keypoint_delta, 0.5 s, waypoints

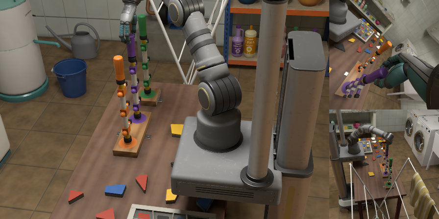R -149 697 1407, 0 100 0, -41 0 -91, 31, tips 13 17 105, 20 61 106, 5 61 105. Base. Camera 1069, -3 58 81, 100 4 0

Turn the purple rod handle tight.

R500500500494501477505501523t501519495i499487498m500490497 B500500500
